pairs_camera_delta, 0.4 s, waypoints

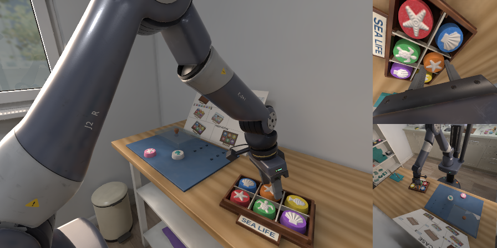R 247 184 494, 33 87 35, -14 -33 94, 49. Base. Camera 388, -3 -94 -33

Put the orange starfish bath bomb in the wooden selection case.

position x=+0 y=+6 z=+2 rotation rx=+0.0 ry=+0.0 rz=-0.1 grip=-6 | base forward=+0 left=+0 turn_left=+0.0
